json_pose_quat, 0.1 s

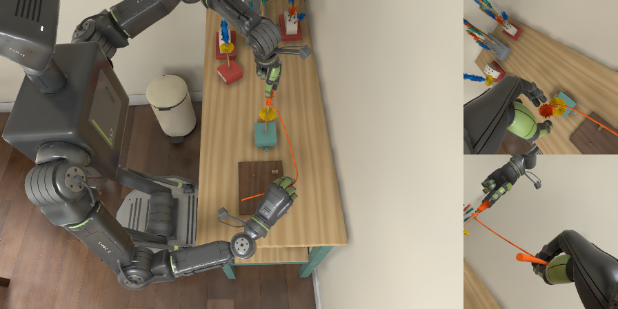R 573 -137 193, 59 67 -44, 29 33 90, 0, tips 15 43 124, 23 49 125, 6 48 125, -10 43 56, -22 42 51. L 541 127 289, -12 -33 -94, -30 -89 35, 34, tips 15 -22 124, 24 -71 126, 6 -71 125, -10 -41 66, -21 -39 59. Base. Camera 471 -515 1056, -6 48 -87, 100 -2 -8
{"right": {"position": [0.573, -0.137, 0.193], "rotation": [0.186, 0.299, 0.795, 0.494], "gripper": 0.000, "thumb": [0.015, 0.043, 0.124], "index": [0.023, 0.049, 0.125], "middle": [0.006, 0.048, 0.125], "ring": [-0.010, 0.043, 0.056], "little": [-0.022, 0.042, 0.051]}, "left": {"position": [0.541, 0.127, 0.289], "rotation": [0.173, 0.971, -0.159, -0.032], "gripper": 0.034, "thumb": [0.015, -0.022, 0.124], "index": [0.024, -0.071, 0.126], "middle": [0.006, -0.071, 0.125], "ring": [-0.010, -0.041, 0.066], "little": [-0.021, -0.039, 0.059]}, "base": [0.000, 0.000, 0.000]}

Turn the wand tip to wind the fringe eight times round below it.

{"right": {"thumb": [0.017, 0.058, 0.117], "index": [0.021, 0.042, 0.122], "middle": [0.005, 0.041, 0.121], "ring": [-0.010, 0.043, 0.057]}, "left": {"rotation": [0.161, 0.909, -0.377, -0.072], "thumb": [0.015, -0.023, 0.124], "ring": [-0.010, -0.040, 0.065], "little": [-0.022, -0.040, 0.058]}}
